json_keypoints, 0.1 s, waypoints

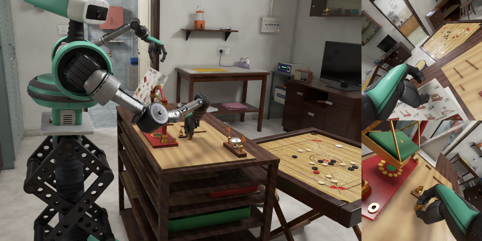R 536 48 34, 0 0 -100, 3 100 0, 10, tips 15 35 124, 24 59 125, 7 59 125, -10 40 61, -21 40 55. L 474 399 356, 8 -1 -100, -100 0 -8, 36, tips 15 -21 124, 24 -73 126, 7 -72 125, -10 -40 66, -21 -39 60. Base. Camera -61 -1365 563, 35 89 -29, 94 -35 3
{"right": {"points": [535.6, 48.3, 154.2, 535.5, 33.5, 34.1, 536.3, 63.1, 34.2], "thumb": [14.7, 34.5, 123.8], "index": [23.8, 59.2, 125.3], "middle": [6.5, 59.2, 124.9], "ring": [-9.7, 40.1, 61.5], "little": [-20.8, 40.0, 55.3]}, "left": {"points": [464.5, 399.2, 475.6, 445.6, 398.5, 353.8, 501.6, 398.6, 358.1], "thumb": [14.9, -21.3, 124.2], "index": [24.0, -72.7, 125.6], "middle": [6.6, -72.3, 125.3], "ring": [-9.8, -39.9, 65.9], "little": [-21.4, -38.8, 59.6]}, "base": [0.0, 0.0, 0.000]}

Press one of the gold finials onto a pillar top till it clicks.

{"right": {"points": [535.3, 48.2, 158.8, 535.7, 38.4, 38.7, 536.5, 58.4, 38.8], "thumb": [15.8, 44.2, 120.7], "index": [22.7, 53.3, 123.3], "middle": [6.2, 54.5, 122.9], "ring": [-9.6, 41.0, 57.6], "little": [-20.8, 39.9, 53.6]}, "left": {"points": [465.7, 399.3, 475.9, 446.0, 398.1, 354.2, 501.8, 398.7, 358.1], "thumb": [14.9, -20.8, 124.2], "middle": [6.4, -71.8, 125.3], "ring": [-9.9, -39.8, 65.9], "little": [-20.6, -38.6, 58.8]}, "base": [0.3, -0.5, 0.000]}
